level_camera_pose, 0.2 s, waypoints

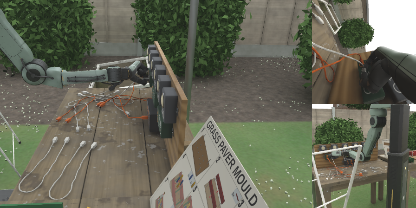R -35 476 1495, 74 56 38, -8 -48 87, 2, tips 21 41 129, 24 70 132, 8 54 76, -13 52 67. Base. Camera 613, 1 38 92, 100 -3 0
R491619624574556538492452587002t500500500i500500500m500500500r500500500 B500500500

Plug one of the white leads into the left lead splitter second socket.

R491619624574556538492452587013t501490500i499510499m500499505r500498505
